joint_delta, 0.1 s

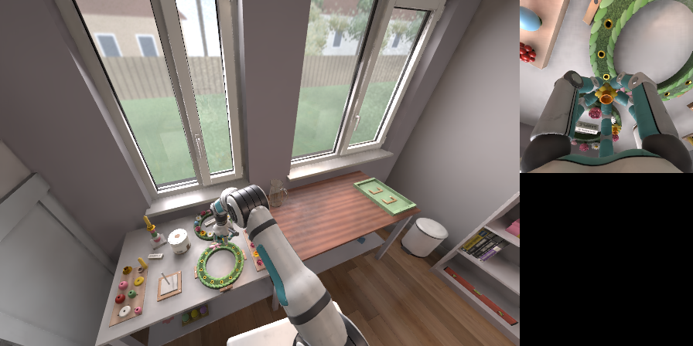R joints -19 60 77 0 42 -59, 656 199 82, 0 -1 -100, 21 98 -1, 29, tips 0 -22 146, 22 -6 146, 14 18 145, -14 19 145, -21 -7 146. Torso joints 702. Camera 28 166 964, 79 -22 -58, -26 -96 0

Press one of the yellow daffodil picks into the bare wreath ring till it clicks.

R502506499506493490485t500521488i470507481m483476481r518475481l529511480
